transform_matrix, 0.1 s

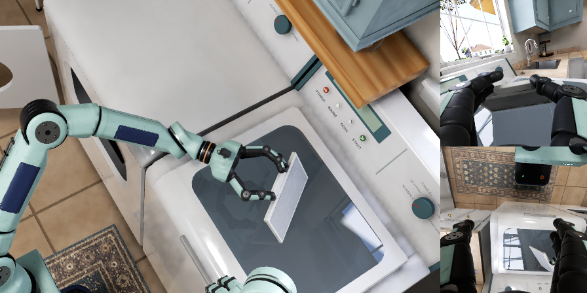R 471 -246 1297, 0 0 -100, 0 100 0, 152, tips 0 -92 177, 15 90 178, -15 90 178. L 785 20 1127, 58 -82 5, -80 -58 -15, 62, tips 0 44 176, 15 -29 176, -15 -52 178. Camera 208 -288 2525, 32 29 -90, 84 -53 13
right matrix: -1.000 -0.001 0.003 0.471 -0.001 1.000 0.001 -0.246 -0.003 0.001 -1.000 1.297; gripper: 0.152; thumb: 0.000 -0.092 0.177; index: 0.015 0.090 0.178; middle: -0.015 0.090 0.178
left matrix: -0.148 -0.804 0.577 0.785 -0.043 -0.577 -0.815 0.020 0.988 -0.145 0.051 1.127; gripper: 0.062; thumb: 0.000 0.044 0.176; index: 0.015 -0.029 0.176; middle: -0.015 -0.052 0.178

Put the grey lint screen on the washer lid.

right matrix: -1.000 -0.001 0.001 0.471 -0.001 1.000 0.001 -0.245 -0.001 0.001 -1.000 1.297
left matrix: -0.093 -0.806 0.584 0.783 -0.123 -0.573 -0.810 0.026 0.988 -0.147 -0.046 1.095; gripper: 0.047; thumb: 0.000 0.027 0.173; index: 0.015 -0.028 0.176; middle: -0.015 -0.026 0.175
